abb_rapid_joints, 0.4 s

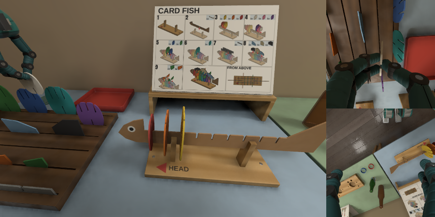R joints -18 147 61 98 -36 97 139, 316 -196 485, 0 0 -100, 0 100 0, 126, tips 0 -75 146, 12 74 147, -12 74 147. L joints 65 120 -81 111 -75 61 26, 287 556 174, 7 3 -100, 93 36 7, 0, tips 0 8 144, 12 -7 146, -12 -6 146. Torso joints 487. Base. Head 32 32. Camera 184 47 284, 72 44 -53, 52 -85 0
T_ROB_R: MoveAbsJ [-17.7,146.6,60.9,97.6,-36.5,97.0,138.6], vmax, fine, tool0;
T_ROB_R: g_MoveTo 126.1;
T_ROB_R: Set_thumb [0.0,-74.9,145.6];
T_ROB_R: Set_index [11.5,73.6,146.7];
T_ROB_R: Set_middle [-11.5,73.6,146.7];
T_ROB_L: MoveAbsJ [64.8,120.1,-81.3,111.4,-75.2,60.8,25.7], vmax, fine, tool0;
T_ROB_L: g_MoveTo 0.0;
T_ROB_L: Set_thumb [0.0,8.4,144.4];
T_ROB_L: Set_index [11.5,-6.6,145.8];
T_ROB_L: Set_middle [-11.5,-6.4,146.2];
Set_torso [486.8];
Set_base [0.0,0.0,0.0];
Set_head [31.6,32.1];

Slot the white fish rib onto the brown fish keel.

T_ROB_R: MoveAbsJ [-17.6,146.5,60.9,97.6,-36.5,97.0,138.6], vmax, fine, tool0;
T_ROB_L: MoveAbsJ [67.8,112.8,-71.7,120.4,-78.7,70.3,32.1], vmax, fine, tool0;
T_ROB_L: g_MoveTo 0.4;
T_ROB_L: Set_thumb [0.0,-4.1,138.3];
T_ROB_L: Set_index [11.5,2.8,141.5];
T_ROB_L: Set_middle [-11.5,4.0,141.8];
Set_base [-0.1,0.2,0.0];
Set_head [31.5,32.0];
